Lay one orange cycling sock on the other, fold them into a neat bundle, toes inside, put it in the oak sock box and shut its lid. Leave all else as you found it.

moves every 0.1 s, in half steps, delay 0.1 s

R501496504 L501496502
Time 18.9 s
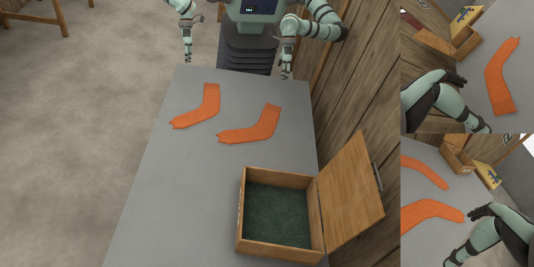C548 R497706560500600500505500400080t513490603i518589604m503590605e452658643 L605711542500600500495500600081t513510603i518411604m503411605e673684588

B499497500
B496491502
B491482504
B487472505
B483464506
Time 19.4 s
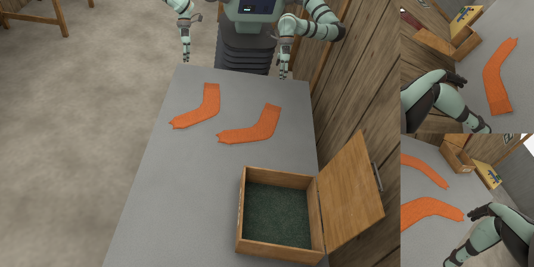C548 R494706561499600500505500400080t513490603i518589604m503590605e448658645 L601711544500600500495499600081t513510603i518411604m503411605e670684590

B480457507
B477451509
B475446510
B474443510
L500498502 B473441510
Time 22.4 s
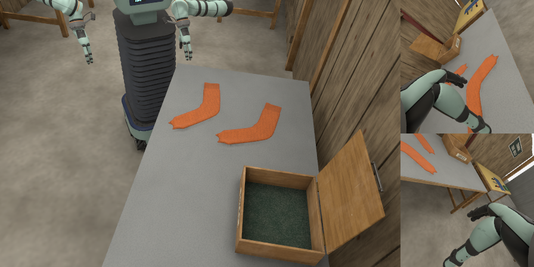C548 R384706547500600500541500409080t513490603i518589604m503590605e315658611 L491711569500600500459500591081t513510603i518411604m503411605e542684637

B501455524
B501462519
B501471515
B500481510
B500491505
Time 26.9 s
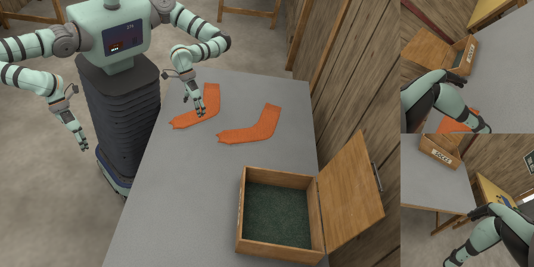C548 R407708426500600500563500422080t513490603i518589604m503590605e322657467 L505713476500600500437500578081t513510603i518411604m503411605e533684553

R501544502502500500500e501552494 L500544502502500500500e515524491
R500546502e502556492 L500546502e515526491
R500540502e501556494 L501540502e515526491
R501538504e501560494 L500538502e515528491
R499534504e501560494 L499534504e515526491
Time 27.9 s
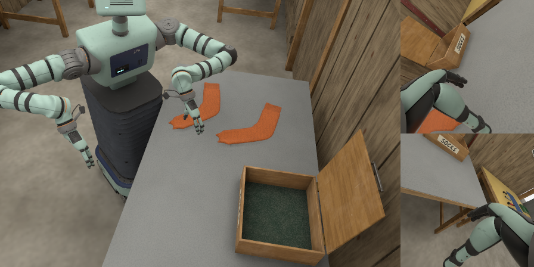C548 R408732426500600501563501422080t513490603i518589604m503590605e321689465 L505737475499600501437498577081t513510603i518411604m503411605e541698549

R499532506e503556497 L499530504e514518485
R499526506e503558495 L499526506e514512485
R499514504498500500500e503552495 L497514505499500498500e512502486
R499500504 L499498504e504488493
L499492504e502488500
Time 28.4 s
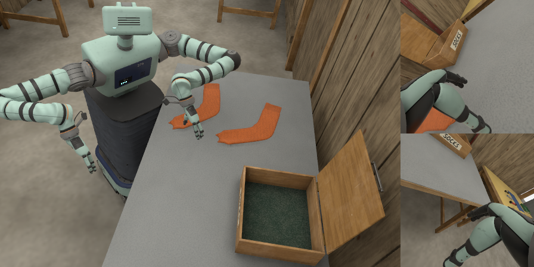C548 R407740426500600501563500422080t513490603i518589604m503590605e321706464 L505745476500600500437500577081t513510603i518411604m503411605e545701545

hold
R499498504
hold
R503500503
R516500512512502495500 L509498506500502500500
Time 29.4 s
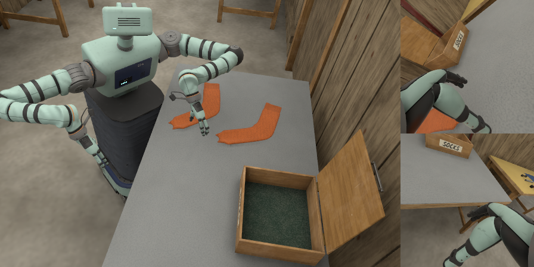C548 R419739436515593534556520419080t513490603i518589604m503590605e326702459 L512743480501600500442501581081t513510603i518411604m503411605e549701553

R551462533557526479500 L543492527498510500500
R548458530557528479500e522464487 L540494529500510500500
R545454528557528479500 L541494527500508500500
R543452525557528479500 L541494525498508501500
R541450518557528479500 L541494527498510500500
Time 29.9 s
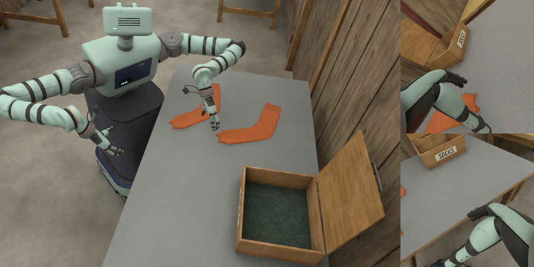C548 R434727445544558568543554427080t513490603i518589604m503590605e333694454 L524741487500600499450501586081t513510603i518411604m503411605e553701570

R540450514557528477500 L543494527500510500500
R536450511559526478500 L543494527500508500500
R533450508561526478500e510494492 L541496527500508500500
R532450504562526476500e508534483 L539496526500510500500
R533454502563522477500e506562477 L539496524498510500500
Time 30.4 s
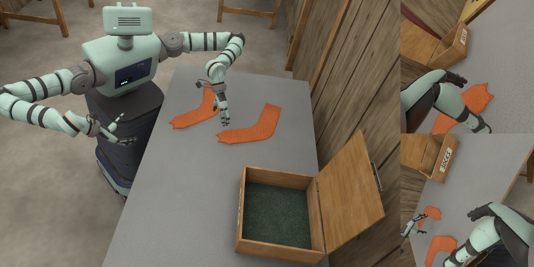C548 R447712447570504572541580455080t513490603i518589604m503590605e336689452 L536740494500600498458501591081t513510603i518411604m503411605e553700585

R533458498565520477500 L539498524498508500500
R534458494568518476500 L541496525500508500500
R533462492569516478500 L541496527500510500500
R533466490569514478500 L541496527500510500500
R538474489571512480500 L539498526500508500500
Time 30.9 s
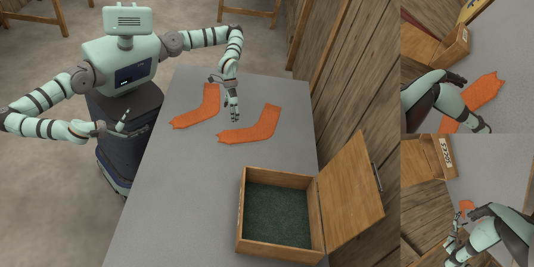C548 R456700445576454546553585498080t513490603i518589604m503590605e339707446 L546740500500600498466502594081t513510603i518411604m503411605e551698597

R540480487570508484500 L537496524498508500500
R533486490559504488500 L532496520498508500500
R526492494544502490500 L523498516
R513496497524502496500 L510498509500502500500
R502498500508502500500
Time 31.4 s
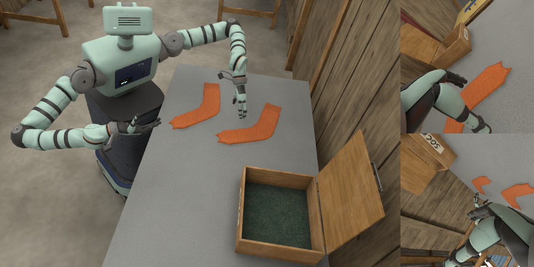C548 R466695440569428504565564541080t513490603i518589604m503590605e349724442 L556740506500600497473503596081t513510603i518411604m503411605e549695604

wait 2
L500498502
hold
R498496501
R498494501
hold
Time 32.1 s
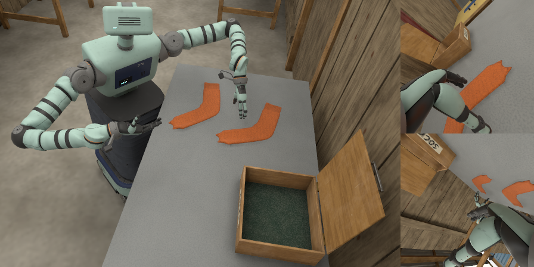C548 R467695440569428502565564542080t513490603i518589604m503590605e349725442 L556740506500600497473503596081t513510603i518411604m503411605e549695604

R498496501
hold
hold
R511498499517500498500t500505501i500495501m500495500 L507496506500502500500t500495501i500505501m500505500
R526498496536500495500t500510501i500490501m500489500 L517496513500504500500t500490501i500510501m500511500
R542500496553498495500t500511501i500488501m500488500 L529498517500506500500t500489501i500512501m500512500
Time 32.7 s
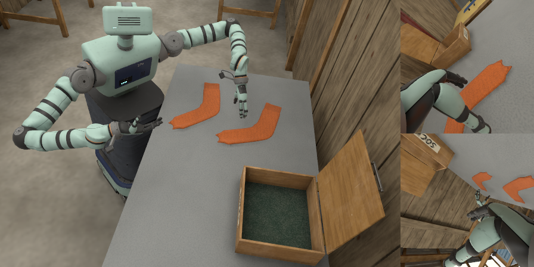C548 R468694439568427495566559548080t513492604i518586605m503587605e350726442 L557740507500600497474503596081t513508604i518414605m503413605e548695605

R556504499565496497500t500513500i500488500m500488500 L534498521498508500500t500487500i500512500m500512500
R563510503570496501500t500512500i500489500m500488500 L537500526498508500500t500489500i500511500m500512500
R568516507571494503500t500511500i500490500m500489500 L537500526500508500500t500489500i500510500m500511500
R571520511568492507500t500508500i500495500m500496500 L537498524500508500500t500492500i500505500m500504500
R574524516566492510500t500502500i500499500m500499500 L535498523499508498500t500498500i500501500m500501500
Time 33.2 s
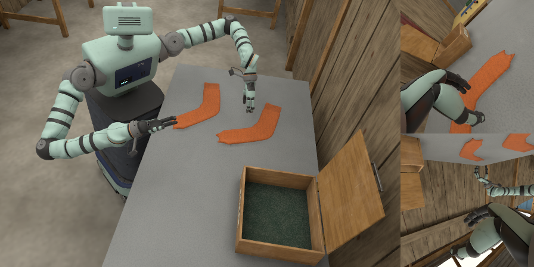C548 R484698438569440459564523574049t513508605i518570606m503570605e368738439 L566740512499600496481503598049t513492605i518430606m503430605e547693609

R577528523565490514500t500504500i500497500m500498500 L534500523499508498500t500496500i500503500m500502500
R578530527564490518500t501515498i500489499m500493499 L532500522500508500500t501485498i500511499m500507499
R579534532561490521500t500502500i500498500m500499500e585512507 L532500522500508500500t500498500i500502500m500501500
R577536538558490523500t500498500m500499500 L532500520500508500500t500502500m500501500
R574538541555492526500i500505500 L532500520500508500500i500495500m500498500
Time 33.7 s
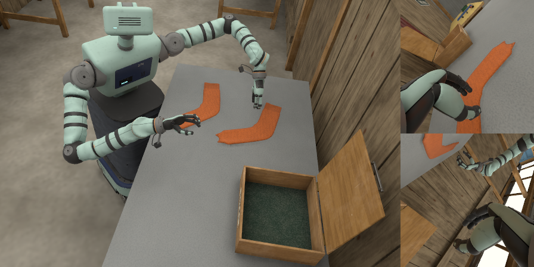C548 R509709445580488441556479580032t513519604i518562605m504565605e391744440 L577741519500600496489504599033t513482604i518438605m504435605e546693610

R571540544554494530500 L534500521498508500500
R567540547554494532500 L534500523498508500500
R564542549551496533500 L532502522500508498500
R558544547551498537500 L532502520500508498500
R554546548550500541500 L532502520500508500500
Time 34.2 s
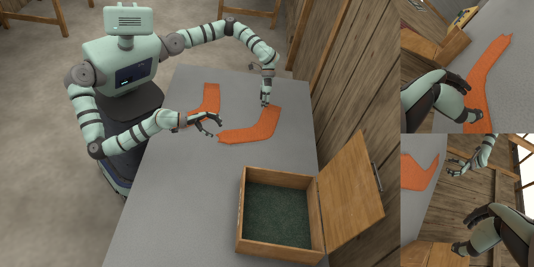C548 R527722456579535450561459568040t513513604i518566605m503566605e413743445 L587742524499600495497505600041t513487605i518434605m503433605e547696610

R548544549547504543500 L534502523500508500500
R541544549546508546500 L535502523500508498500
R534540547546512548500 L535502523500508500500
R526538546545514550500 L539502526498508500500
R518532544543518552500 L539504526499510498500
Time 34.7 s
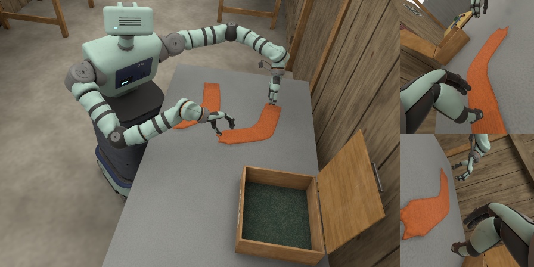C548 R540738472546586478584466542040t513513604i518566605m503566605e433734453 L598744531498600494506506600041t513487605i518434605m503433605e549701606

R508526541537520550500 L537504524500510498500
R502518535529520542500 L530502520500508498500
R500508525521516532500 L521502515500506498500
R497500514510508517500 L508498508
hold
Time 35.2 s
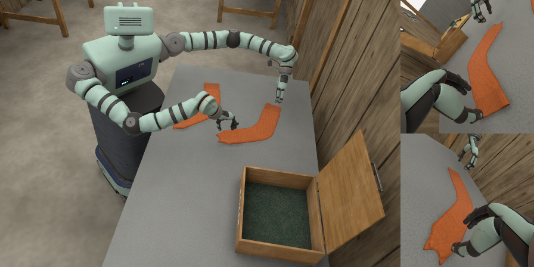C548 R542745482506600501598494521040t513513604i518566605m503566605e446724463 L608746537499600494514506599041t513487605i518434605m503433605e551706599

R496496501
hold
hold
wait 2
L494494500
hold
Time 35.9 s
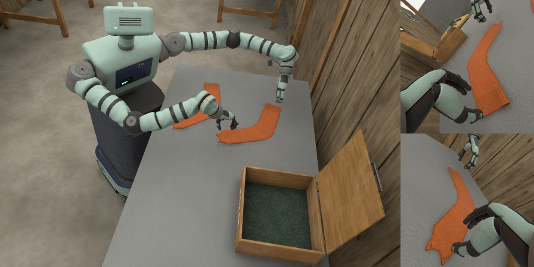C548 R542745482506600501598494520040t513513604i518566605m503566605e447723464 L608746537499600494514506599041t513487605i518434605m503433605e551706599

L494494500
hold
hold
R491526502 L489526501
R485552502 L482552500e498534508
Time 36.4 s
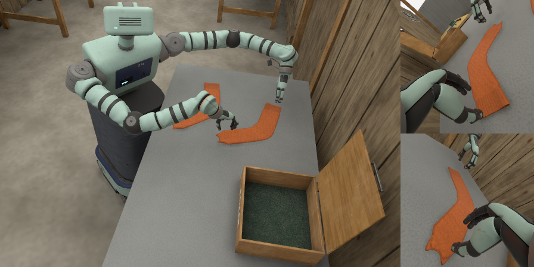C548 R542745482506600501598494520040t513513604i518566605m503566605e447723463 L607746536499600494514506599041t513487605i518434605m503433605e551706599

R487550501502502500500 L485550501
R494538500 L492536500
R496530501500500500500 L496528501
R496524501 L495524503
R496512501 L496512501
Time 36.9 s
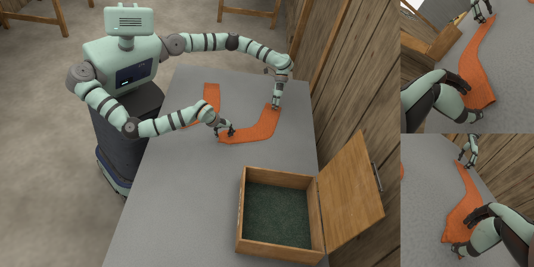C548 R540758483506600501598494520040t513513604i518566605m503566605e444731463 L605758536499600494514506599041t513487605i518434605m503433605e550712602

hold
R498500500t500499500
hold
hold
R498502500t500498500 L498504501
R498506500 L498506501
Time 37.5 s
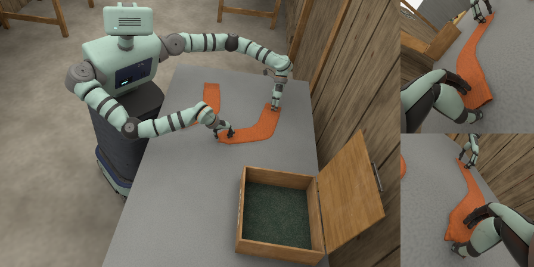C548 R540760483505600501598494520040t513513604i518566605m503566605e444732464 L605760536499600494514506599041t512487604i518434605m503433605e550713601

L498508500
hold
Lt501501500
Rt501497501
hold
Rt501501501i500497500m500497500 L498506500t501497501i500503500m500502500
R502504500t500504500i500495500m500495500 L499504498t501496501i500505500m500504500
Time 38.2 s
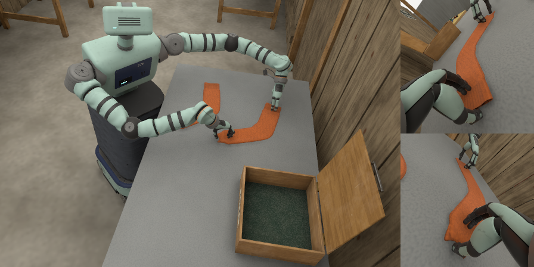C548 R540760483505600501598495520040t512513604i518566605m503566605e444732464 L605760537499600495513505599041t512487604i518434605m503433605e550713601

R504502501 L498504493m500504500
R506502500i500495500m500495500 L496504491t501495500i500505500m500504500
R508502500t501505500i500495500m500495500 L496504491i500505500m500504500
R508502500t501505500i500495500m500495500 L497504489t501494499i500505500m500504500
R506502501i500495500m500495500 L497504489t501499499i500505500m500504500
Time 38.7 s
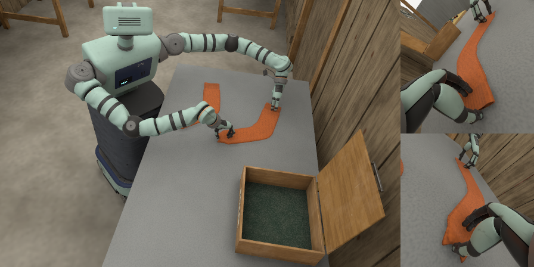C548 R541760483505600501598495520033t512513605i518559605m504558605e445731465 L605760535499600495514505599035t512488605i518441605m504439605e551713600

R506502501t500506500i500495500m500495500 L496504491i500505500m500504500
R506502501i500495500m500495500 L496504491i500505500m500504500
R506502501t500507500i500495500m500495500 L498504491i500505500m500504500
R508502502t501507500i500495500m500495500 L498504491i500505500m500504500
R508502500t501508500i500495500m500495500 L496504491i500505500m500504500
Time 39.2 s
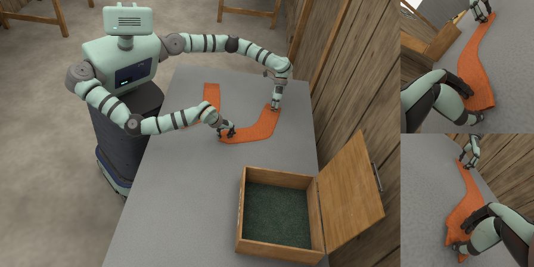C548 R543760483505600501598495520023t512516605i518552605m504551605e447730467 L604760533499600495514505599031t513491604i518449605m504445605e551713599

R506504500t501508499i500496500 L496504491t500497501i500504500m500504501
R506504501t500509499 L496504491m500504500
R506504501t500509499 L498504491m500504500
R508502502 L498504491t501489500i500503499m500501500
R506502500t500506500 L496504491t501475496i499511495m500504498
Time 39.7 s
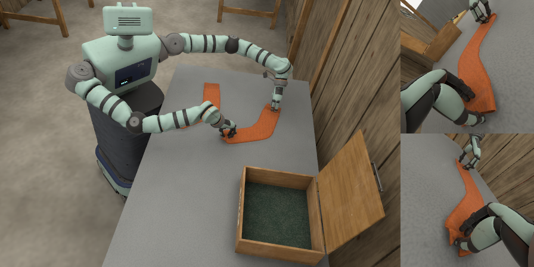C548 R545760484505600501598495520010t512523605i518547605m504547605e449729468 L604760531499600495513505599028t513494605i518454605m504452605e551714598

Rt500506500 Lt502464491i499518491m500507496
R500502500t500506500 Lt503464489i499518491m500510496
Rt500503499i500499500 Li499514494m500509497
Rt501514495i499492497m500496498 Lt503477490i499516493
Rt502522491i499486494m500492497 Lt503475489i498518491m501506498
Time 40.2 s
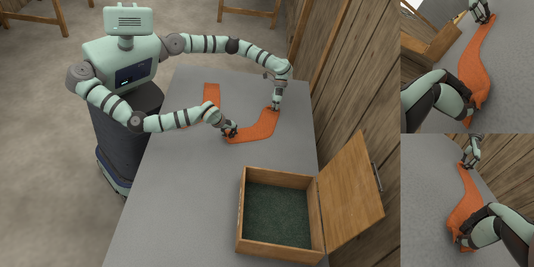C548 R546760484505600501598495520006t513527605i518546605m504547605e449728469 L604760530499600494514506599001t513474603i517462602m503460602e551714598

Rt503522491i499486494m500492497 Lt503474489i498518490m501506498
Lm501506498
R496496501t502517493i499488495m501496498 L498498501t503476491i498515491
R496482501t502515494i500490495 L496484501t502481494i498512494m499504500
R495464503t502511496i501491497m500497499 L491464502t501485496i499510495m498502500
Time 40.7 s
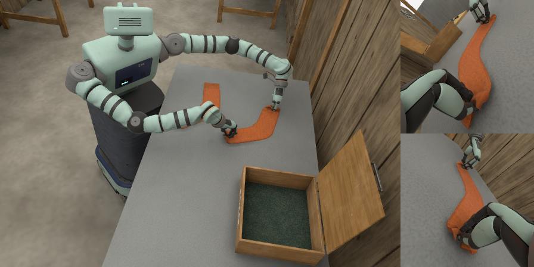C548 R546760484506600501598494520000t511533603i515544605m504542604e449729469 L604760530499600494514506599000t513475603i517463604m506463602e551714598

R492442508t503508498i503493498m500499500 L484440504t501488497i499507496m499502500
R487426511t502506498i501495498 L478424505t501490498i499505498m500502500
R480418514t501505499i500496499 L473416510t501493498i500504498
R475416518t500504499i500497499 L470416513t500495499i500503499m500501500
R473424518t500502499i500498499m499500500 L472424514t500496499i500502499m500501500
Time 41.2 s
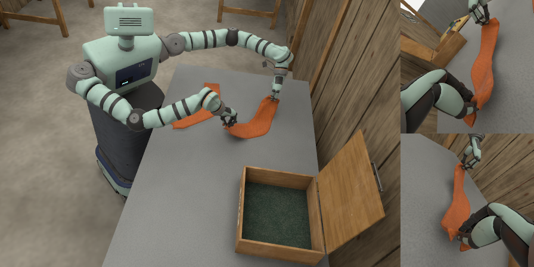C548 R543742487506600501598494520000t513532604i517543605m504543604e450722467 L599742531500600494513506599000t513475604i517462604m504463604e550705603

R476440515t500502500i500499500 L474440512t500497499e495466511
R484466508t500501500 L482466508t500497500i500501500m500500501
R493488502 Lt500497500
Lt500497500
hold
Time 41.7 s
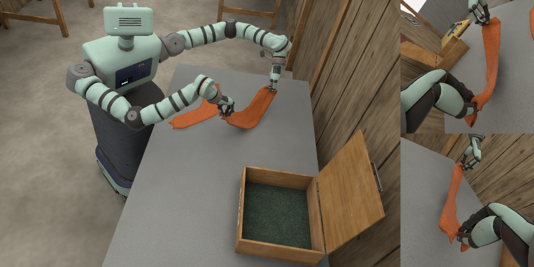C548 R540731489506600501598494520000t512531604i518543605m503543605e449717464 L595732533499600494513506599001t513476605i517462604m504462606e548697607

Li500501500
Rt500501500 Lt500498500
R494496500m501500501
hold
Lt500498499
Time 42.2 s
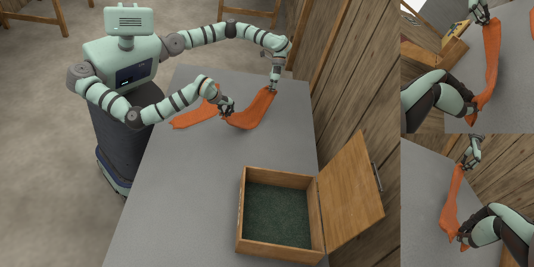C548 R540731489506600501598494520000t512531605i518543605m503543605e449717464 L595732533499600494514506599001t513476605i517463604m504462606e548697607

Rm500499500
hold
hold
B499499504
B497494517
B494488535
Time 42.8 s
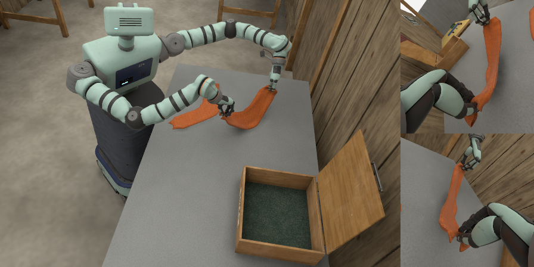C548 R540732490505600501598494521000t512531605i518543605m503543606e449717464 L595732535499600494512506599001t513476605i517463604m504462606e547697608

L493492502 B491484550
B489481558
B489480561
B490481558
B491484548
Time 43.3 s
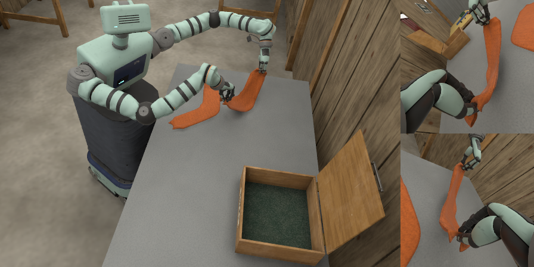C548 R542731513505600502592494538000t512531605i518543605m503543606e458717470 L588731567500600494494506600001t512476605i517463604m504462606e527697630

B494489533
B497495516
hold
hold
hold
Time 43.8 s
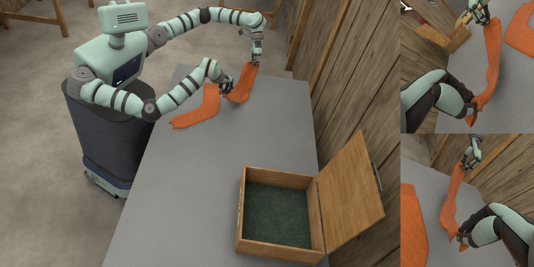C548 R541732526505600503588494548000t512531605i518543605m503543606e463717475 L582732584501600494484506598001t512476605i517463604m504462606e514698641

hold
hold
hold
hold
hold
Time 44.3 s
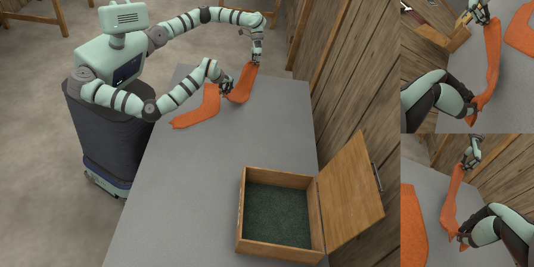C548 R541731526505600503588494548000t512531605i518543605m503543606e462717475 L582732584501600494484506598001t512476605i517463604m504462606e514697641

hold
hold
hold
R475496461e485506461 L475496469500498500500
R453496422500498500500e467516424 L452496437
R441498407500496500500 L438492425500496498500
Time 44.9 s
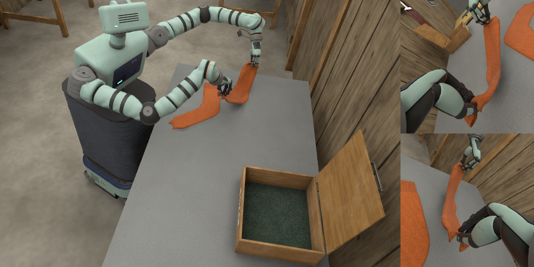C548 R538731520505600503588494548000t512531605i518543605m503543606e461717471 L579732580501600494483506598001t512476605i517463604m504462606e514697641

R436498408500496500500e450516418 L433492428
R430496417500496500500e444510418 L429494437498496500500
R424496425501496502500 L423494444
R418498441501496502500 L414496456500498502500
R414500458 L413498470500498502500
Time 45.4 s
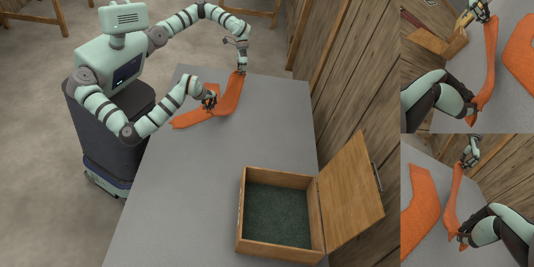C548 R522731499506600503586493551000t512531605i518543605m503543606e446722447 L562731563502600494480506598001t512476605i517463604m504462606e510692644

R424514483 L426514492
R441532506 L442532510
R452546519 L453544521
R459550523e477544501 L459550525
R462548521 L462548521
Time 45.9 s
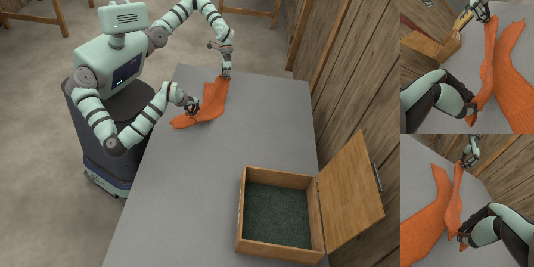C548 R503740496506600503585493551000t512531605i518543605m503543606e433728438 L542740562502600494479506598001t512476605i517463604m504462606e502682648

R465546518 L464544520
R467544517 L467540519
R469540517 L469538517
R474534514 L474534514
R479528511 L478528513
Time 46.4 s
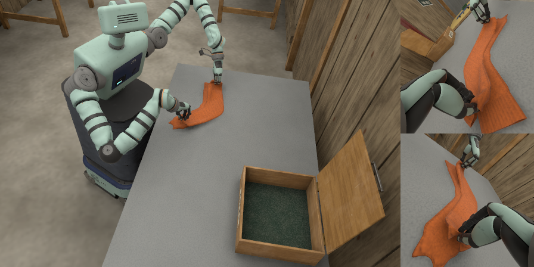C548 R494753502505600504585494552000t512531605i518543605m503543606e427739438 L533753567501600494479506598001t512476605i517463604m504462606e498677649

R479526509 L481526512
R482524508 L481524510
R488514505 L486512505
hold
hold
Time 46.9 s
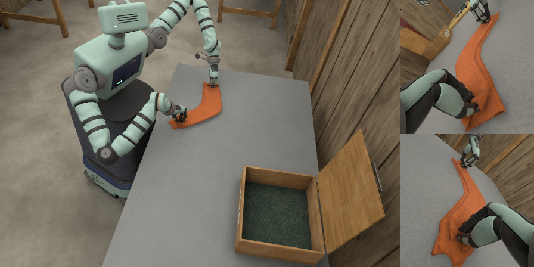C548 R490759504505600504585494552000t512531605i518543605m503543606e423744439 L530759569501600494479506598001t512476605i517463604m504462606e497677649

hold
hold
hold
L500498502
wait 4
R493496496 L497496505i500499501
